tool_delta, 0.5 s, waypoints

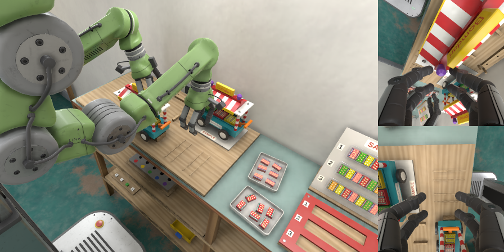R 48 564 606, -1 100 1, -64 0 -77, 51, tips 19 -33 146, 18 33 147, -18 34 147, -18 -33 147. L -93 518 694, 35 94 -7, 17 1 99, 27, tips 18 21 146, 18 -22 147, -18 -20 147, -18 20 147. Base. Camera 732, 3 69 72, 100 -4 0

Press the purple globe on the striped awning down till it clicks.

R500500500500500500499t500500500i500500500m500500500r500500500 L497500478500501500494t500497500i500505500m500504500r500497500 B500500500
